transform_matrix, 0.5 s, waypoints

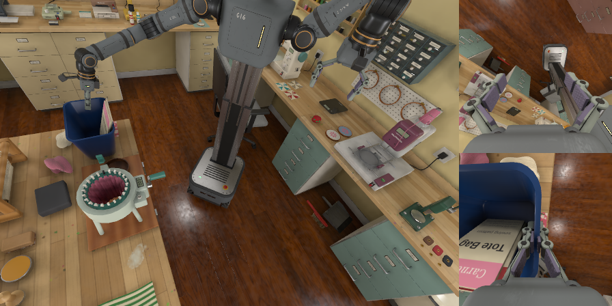R 453 -628 1004, 29 -9 -95, -67 -73 -14, 2. L 402 337 1443, 0 0 -100, 0 -100 0, 106. Camera 1027 166 1756, -64 -7 -77, -32 93 18
right matrix: 0.678 -0.674 0.293 0.453 -0.683 -0.725 -0.088 -0.628 0.272 -0.141 -0.952 1.004; gripper: 0.002
left matrix: 1.000 0.000 0.000 0.402 0.000 -1.000 -0.001 0.337 0.000 0.001 -1.000 1.443; gripper: 0.106

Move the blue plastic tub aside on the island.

right matrix: 0.673 -0.676 0.300 0.459 -0.688 -0.721 -0.080 -0.629 0.270 -0.153 -0.951 1.040; gripper: 0.000
left matrix: 1.000 0.000 0.001 0.402 0.000 -1.000 -0.001 0.337 0.001 0.001 -1.000 1.443
